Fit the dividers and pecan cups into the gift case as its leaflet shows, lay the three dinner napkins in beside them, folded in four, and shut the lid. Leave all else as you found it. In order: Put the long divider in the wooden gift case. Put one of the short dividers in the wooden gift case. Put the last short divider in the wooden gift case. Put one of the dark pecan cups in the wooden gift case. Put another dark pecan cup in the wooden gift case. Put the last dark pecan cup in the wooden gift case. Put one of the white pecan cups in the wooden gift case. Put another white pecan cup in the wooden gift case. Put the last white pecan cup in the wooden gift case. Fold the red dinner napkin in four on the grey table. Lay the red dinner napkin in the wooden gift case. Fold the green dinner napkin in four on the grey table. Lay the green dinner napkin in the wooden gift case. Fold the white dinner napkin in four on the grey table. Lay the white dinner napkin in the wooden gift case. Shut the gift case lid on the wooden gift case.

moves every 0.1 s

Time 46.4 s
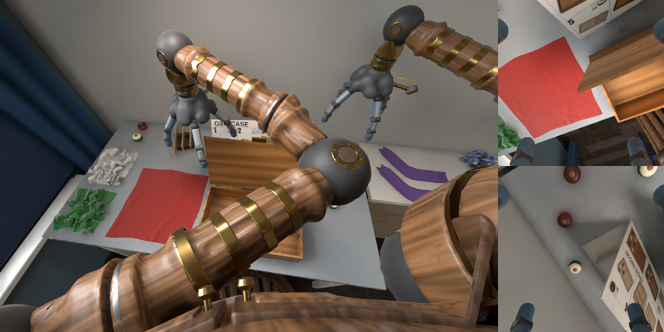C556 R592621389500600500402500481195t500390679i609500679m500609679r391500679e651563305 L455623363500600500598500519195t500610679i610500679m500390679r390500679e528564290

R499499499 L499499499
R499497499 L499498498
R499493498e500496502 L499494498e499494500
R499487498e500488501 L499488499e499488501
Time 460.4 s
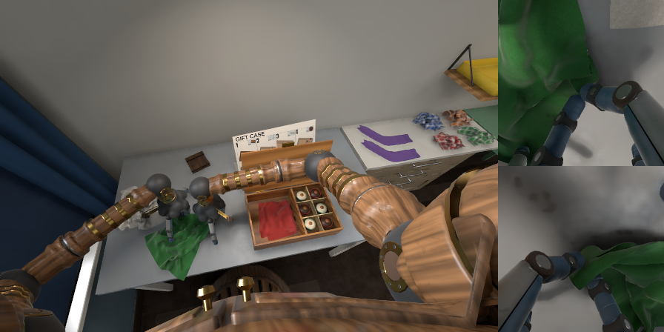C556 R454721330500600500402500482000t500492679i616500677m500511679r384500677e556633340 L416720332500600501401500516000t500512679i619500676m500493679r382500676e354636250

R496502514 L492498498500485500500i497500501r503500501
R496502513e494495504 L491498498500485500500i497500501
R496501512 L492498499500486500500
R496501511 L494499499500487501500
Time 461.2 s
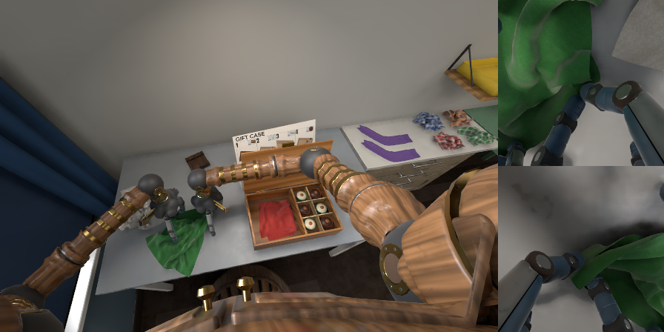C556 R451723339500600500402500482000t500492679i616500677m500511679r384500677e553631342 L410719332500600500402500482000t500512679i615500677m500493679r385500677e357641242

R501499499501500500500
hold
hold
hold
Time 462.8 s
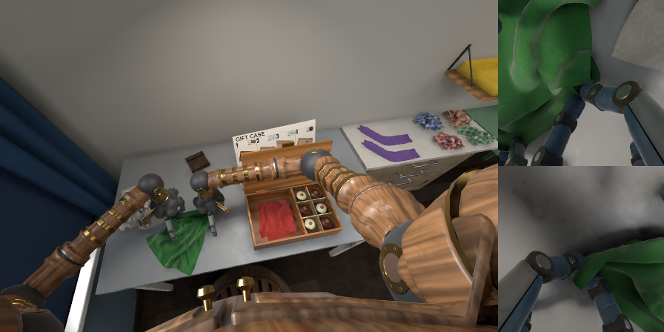C556 R452726339500600500402500482000t500492679i616500677m500511679r384500677e554632341 L410719332500600500402500482000t500512679i615500677m500493679r385500677e357641243

R505501500t500487500i517500491m500507497r483500491
R505501500t500471500i517500490m500528500r477500486
R504500500t500466502i522500485m500534502r481500488
R504499499t500474501i516500488m500528502r486500490
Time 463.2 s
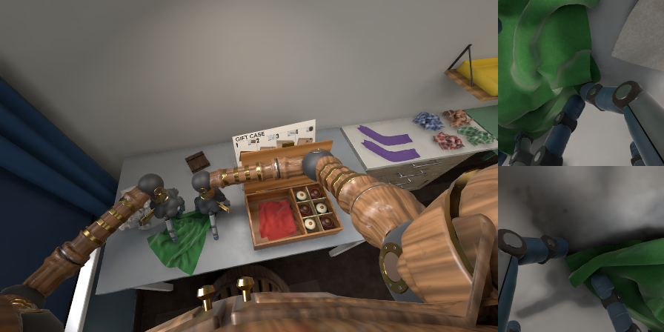C556 R453727339500600500402500482045t500467679i635500666m500532678r362500665e555632340 L410719332500600500402500482000t500512679i615500677m500493679r385500677e357641243

R504499499t500483500i511500491r492500493
R504499500t500489499m500509500
R504499500t500499499r497500497
R504500500t500504500m500502500
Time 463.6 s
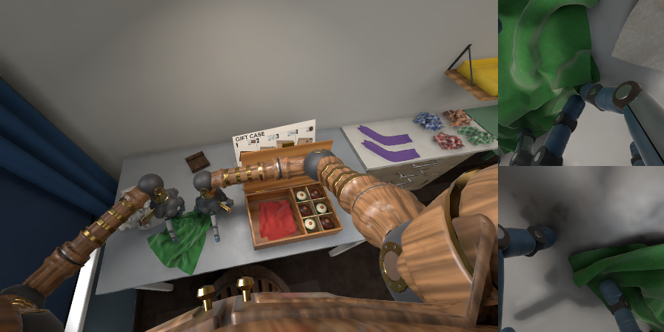C556 R455726340500600500402500482077t500451678i646500658m500548679r355500658e556632340 L410719332500600500402500482000t500512679i615500677m500493679r385500677e357641243

R504500500m500498500
R504499500t500503501m500497501
R504499500m500496500
R504499500
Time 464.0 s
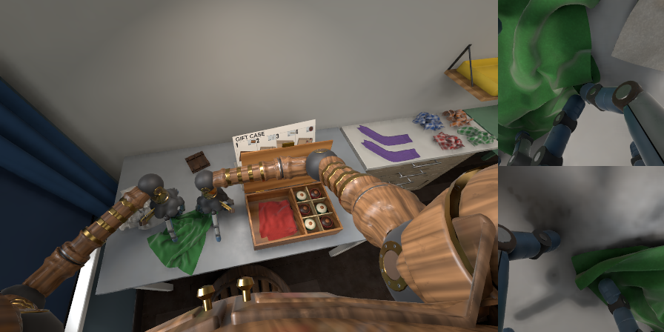C556 R456726340500600500402500482070t500455679i646500657m500545679r354500657e558632340 L410719332500600500402500482000t500512679i615500677m500493679r385500677e357641243

R505500500
R505500500
R504499500m500501500
R504499500
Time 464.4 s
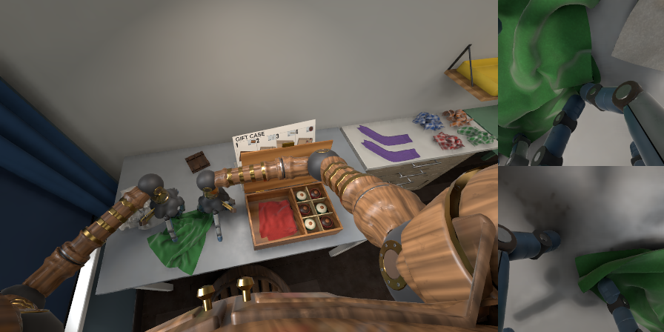C556 R458726340500600500402500482070t500455679i646500657m500544679r354500657e559632340 L410719332500600500402500482000t500512679i615500677m500493679r385500677e357641243

R504499500
R504499500
R504499500
R504499499
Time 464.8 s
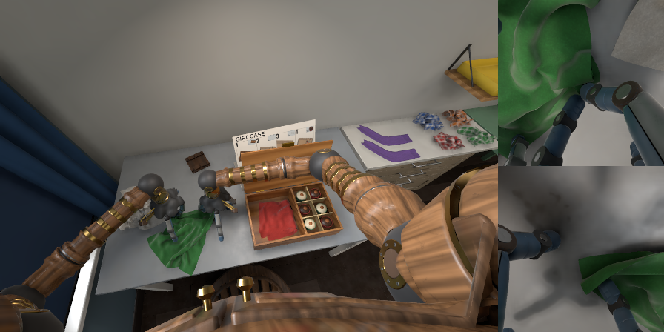C556 R459726340500600500402500482070t500455679i646500657m500545679r354500657e560632340 L410719332500600500402500482000t500512679i615500677m500493679r385500677e357641243

R504499499e501497502
R504499500
hold
R503500500
